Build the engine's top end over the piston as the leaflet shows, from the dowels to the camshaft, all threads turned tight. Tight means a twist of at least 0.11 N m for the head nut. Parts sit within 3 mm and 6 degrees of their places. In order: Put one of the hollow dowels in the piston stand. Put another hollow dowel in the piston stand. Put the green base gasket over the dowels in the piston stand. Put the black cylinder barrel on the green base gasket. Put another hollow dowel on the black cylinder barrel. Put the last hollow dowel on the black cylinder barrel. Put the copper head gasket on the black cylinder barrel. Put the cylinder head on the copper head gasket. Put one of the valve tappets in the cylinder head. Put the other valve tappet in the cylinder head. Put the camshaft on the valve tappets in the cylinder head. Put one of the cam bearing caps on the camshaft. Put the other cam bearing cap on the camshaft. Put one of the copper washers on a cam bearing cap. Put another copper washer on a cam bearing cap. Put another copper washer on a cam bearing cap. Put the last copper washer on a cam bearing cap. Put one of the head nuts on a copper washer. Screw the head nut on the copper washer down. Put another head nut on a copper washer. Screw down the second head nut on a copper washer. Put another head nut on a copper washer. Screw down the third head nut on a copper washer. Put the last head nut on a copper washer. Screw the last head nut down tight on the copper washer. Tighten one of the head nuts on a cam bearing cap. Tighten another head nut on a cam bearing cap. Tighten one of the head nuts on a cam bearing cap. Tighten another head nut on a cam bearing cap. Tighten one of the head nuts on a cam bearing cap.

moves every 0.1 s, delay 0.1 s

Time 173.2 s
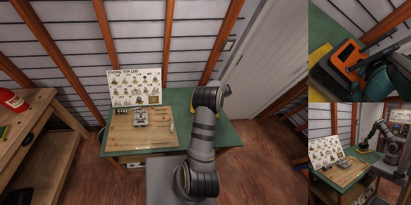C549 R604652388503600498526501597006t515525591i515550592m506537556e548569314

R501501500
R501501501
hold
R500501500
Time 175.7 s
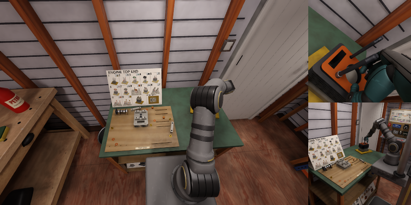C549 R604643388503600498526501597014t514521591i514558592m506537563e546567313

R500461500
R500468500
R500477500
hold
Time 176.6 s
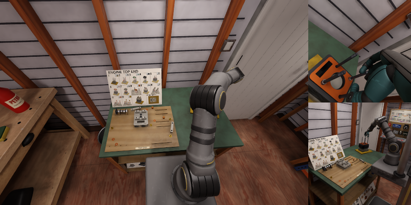C549 R604627388503600498526501597014t514521591i514558592m506537563e544563309

R500489500
R501494500
hold
hold
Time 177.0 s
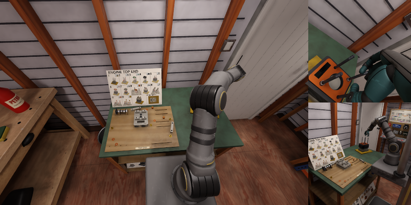C549 R604624388503600498526501597014t514521591i514558592m506537563e544562308

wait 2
Rt501498503i500503504m500500503
Rt501490510i500513511m499501517
Rt502480513i501524512m498519535
Rt501475509i502523507m498546537
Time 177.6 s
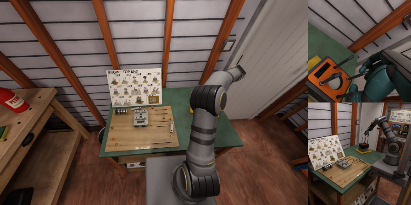C549 R604624388503600498526501597019t515518595i514563597m505536568e544563308

Rt499479503i504517501m499545524
Rt497488500m500533508
Rm500517501
Rt499498499
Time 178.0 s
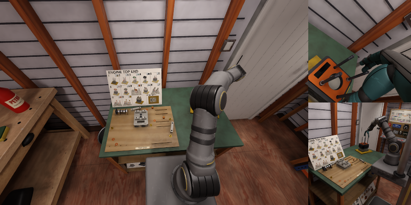C549 R604624388503600498526501597081t514492604i517589604m503581606e544563308

Rm500504499
Rt500499500
hold
R496501500500498500500t500510501i500492501m500496500
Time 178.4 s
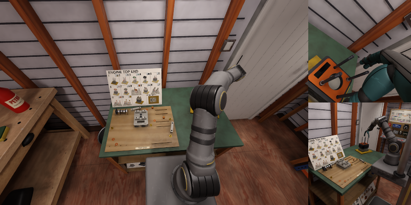C549 R604624388503600498526501597081t513490603i518589604m503590605e544563308

R487503499499495501500t500516501i500486501m500490500
R475506497498490501500t500515501i500486501m500487500
R462509495497485502500t500505500i500495500m500488500e490492491
R450512494497480502500t500504500i500495500m500495500e488490488
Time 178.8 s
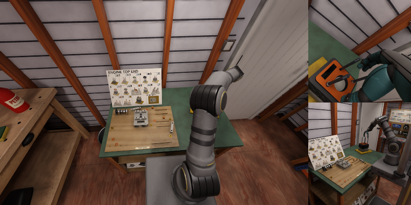C549 R599625387503600497519503598060t513504605i517575605m503579605e544561307

R440515492496475502500m500495500
R433517492495472502500t500507500m500499500
R430518491494471502500t500501500m500499500
R428518491494471501500m500498500
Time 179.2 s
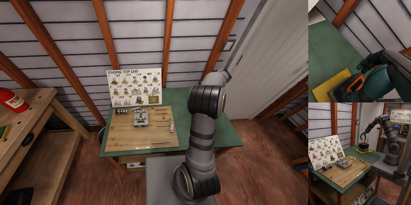C549 R578630384502600493489508599052t513509605i517572605m503574605e540558303

R428518491494471501500
R428518491494471500500e485499497
R429518491494471500500e484502500
R429518491494471499500e483504502
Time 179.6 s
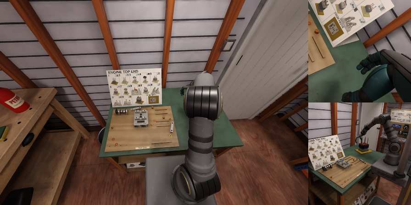C549 R553637381506599487455514588052t513507604i517572605m503572605e536556300

R428518490494471499500e483505504
R428518491495471499500e481507506
R428518491495471498500
R429518491495471498500
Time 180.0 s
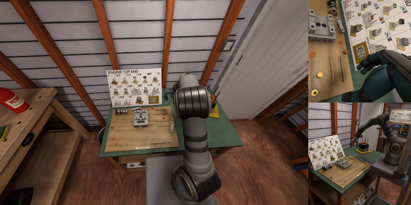C549 R528643377513598484428521566052t513507604i517572605m503572605e529558301

R428518490495471497500
R428519490496471497500
R428519489497470496500
R429518490497471496500
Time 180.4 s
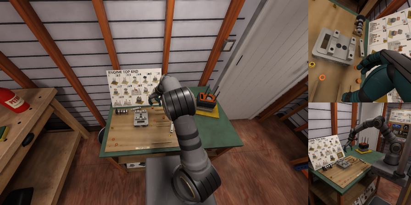C549 R502650374523596484410527535052t513507604i517572605m503572605e522563304

R431517490497471496500e469529510
R435516491497474496500
R443515491498477497500
R456514493499482498500
